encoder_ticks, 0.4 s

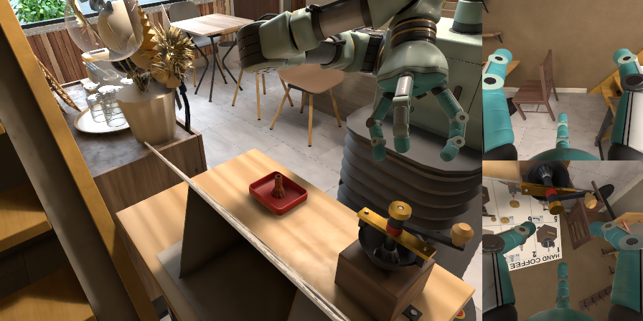R joints 101 4 -62 118 -147 119 173, 404 132 279, 49 46 -74, 4 84 54, 84, tips 0 -50 147, 43 25 146, -43 25 147. L joints -17 71 72 135 -141 82 -55, 399 508 382, 99 14 -7, 15 -89 43, 142, tips 0 82 147, 71 -41 147, -71 -41 147. Torso joints 244. Base. Camera 802 324 540, -43 -70 -57, -82 56 -7
3197,2090,1345,3393,372,3403,4012,84,0,-50,147,43,25,146,-43,25,147,1854,2857,2863,3581,448,2985,1421,142,0,82,147,71,-41,147,-71,-41,147,244,0,0,2048

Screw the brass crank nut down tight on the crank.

3136,2098,1387,3524,192,3472,4018,85,0,-50,147,43,25,146,-43,25,146,1854,2857,2863,3581,448,2985,1421,142,0,82,147,71,-41,147,-71,-41,147,244,0,0,2048
